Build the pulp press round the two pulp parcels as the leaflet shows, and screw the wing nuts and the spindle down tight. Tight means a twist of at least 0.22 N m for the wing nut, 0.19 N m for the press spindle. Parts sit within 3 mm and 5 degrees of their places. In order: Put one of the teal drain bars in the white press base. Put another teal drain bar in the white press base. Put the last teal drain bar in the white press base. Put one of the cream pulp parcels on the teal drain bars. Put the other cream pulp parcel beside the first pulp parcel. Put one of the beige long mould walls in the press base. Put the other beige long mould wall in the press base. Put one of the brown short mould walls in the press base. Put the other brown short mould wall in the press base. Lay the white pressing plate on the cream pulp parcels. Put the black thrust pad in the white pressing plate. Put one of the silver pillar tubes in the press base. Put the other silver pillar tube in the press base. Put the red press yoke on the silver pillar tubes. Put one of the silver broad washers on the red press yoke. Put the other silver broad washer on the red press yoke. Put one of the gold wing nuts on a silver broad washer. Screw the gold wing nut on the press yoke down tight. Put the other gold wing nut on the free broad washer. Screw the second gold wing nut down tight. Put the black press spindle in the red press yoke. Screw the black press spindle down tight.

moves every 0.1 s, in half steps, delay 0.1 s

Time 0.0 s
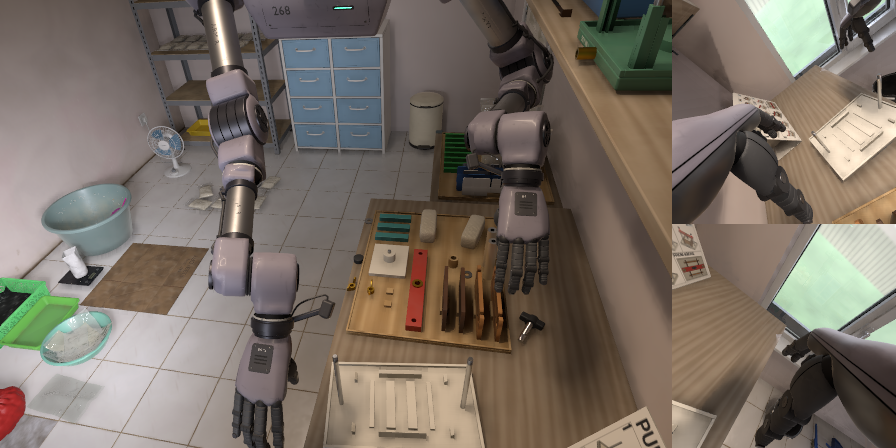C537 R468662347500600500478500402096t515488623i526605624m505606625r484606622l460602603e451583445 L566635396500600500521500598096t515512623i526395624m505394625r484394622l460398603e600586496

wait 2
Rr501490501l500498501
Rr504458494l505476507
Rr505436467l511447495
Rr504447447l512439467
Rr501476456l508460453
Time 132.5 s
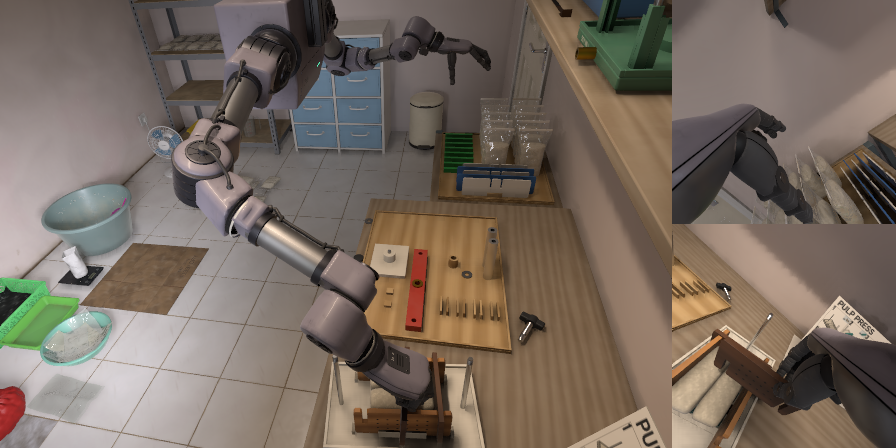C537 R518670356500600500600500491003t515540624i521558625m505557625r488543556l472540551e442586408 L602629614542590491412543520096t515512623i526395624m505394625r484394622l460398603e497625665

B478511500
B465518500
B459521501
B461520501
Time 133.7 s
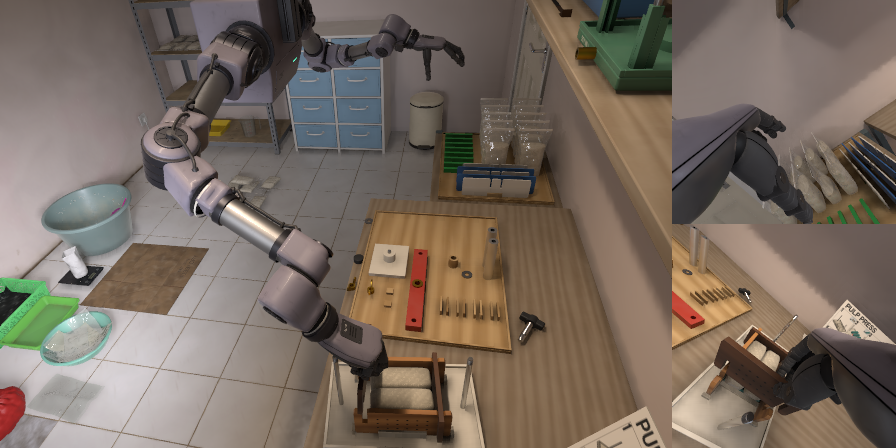C537 R501670371500600500600500491003t515540624i521558625m505557625r488543556l472540551e425585422 L585629628542590491412543520096t515512623i526395624m505394625r484394622l460398603e479625680

hold
hold
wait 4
R499504496503494496500
R497510493505488493500
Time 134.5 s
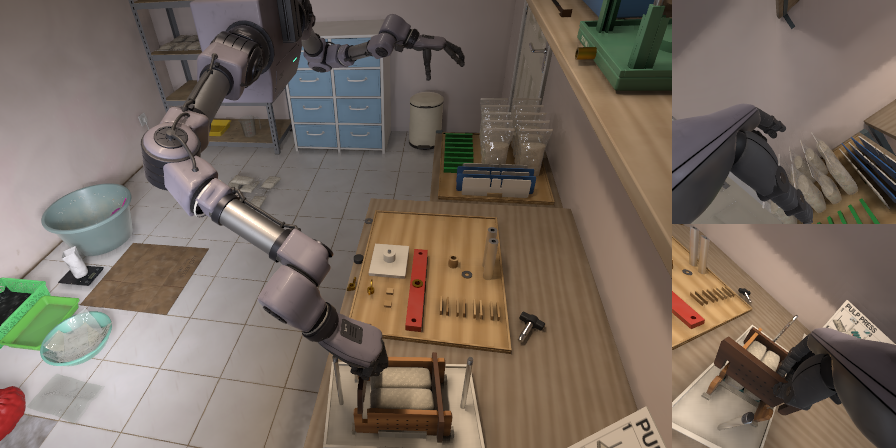C537 R501670371500600500600500491003t515540624i521558625m505557625r488543556l472540551e425585422 L585629628542590491412543520096t515512623i526395624m505394625r484394622l460398603e479625680

R497516495505488493500
R498516498503492496500
R500520500500496498500
R500524500
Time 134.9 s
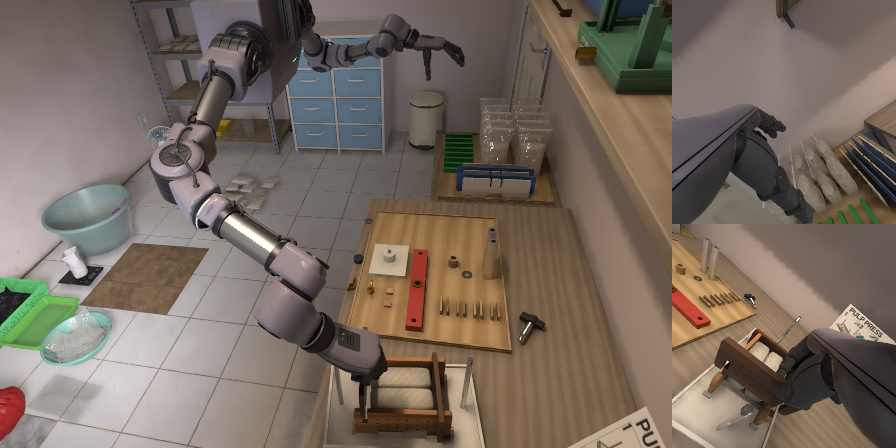C537 R500672370504600503600496499003t515540624i521558625m505557625r488543556l472540551e426595424 L585629628542590491412543520096t515512623i526395624m505394625r484394622l460398603e479625680

R498530500
R500532500
R500532500
R500530500
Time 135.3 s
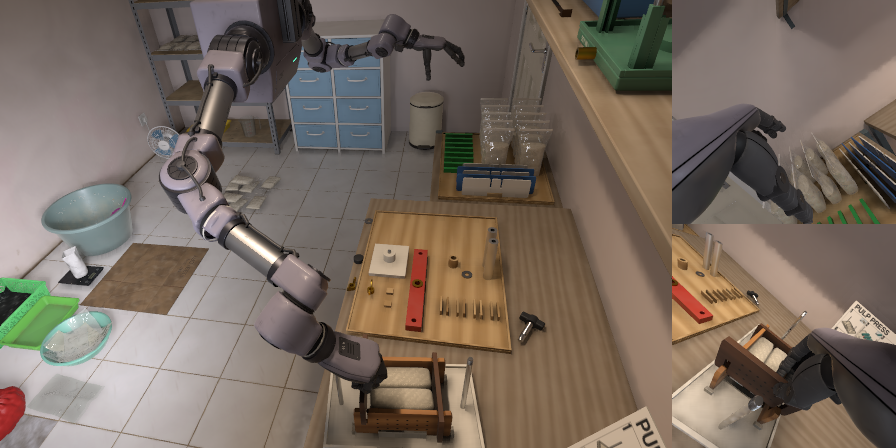C537 R500678370505600503600495499003t515539624i521558625m505557625r488543556l472540551e428602426 L585629628542590491412543520096t515512623i526395624m505394625r484394622l460398603e479625680

R500528500
R502528500
R500530498m500483490
R500534500
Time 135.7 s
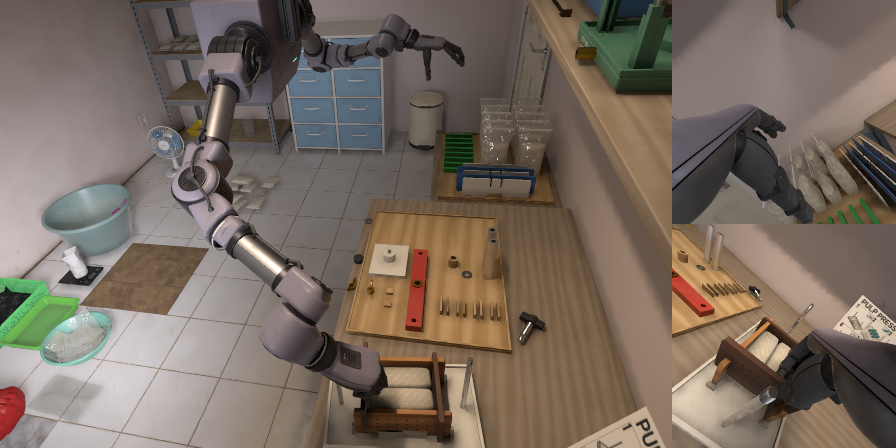C537 R500685370505600503600495499003t515539624i521558625m505557625r488543556l472540551e431608428 L585629628542590491412543520096t515512623i526395624m505394625r484394622l460398603e479625680

R500530500
R500524500
R500512500
Rt503522491i499489496m500487493
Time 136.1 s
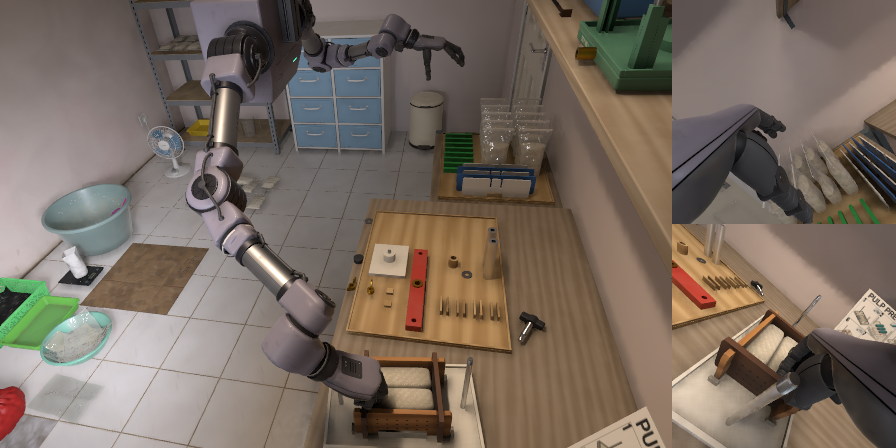C537 R501691370505600503600495499003t515539624i521558625m505556625r488543556l472540551e436613431 L585629628542590491412543520096t515512623i526395624m505394625r484394622l460398603e479625680

Rt501508498i500496499m500495498
Rt500499500i500501500m500501500
R500500500
R500500500i500501500m500501500
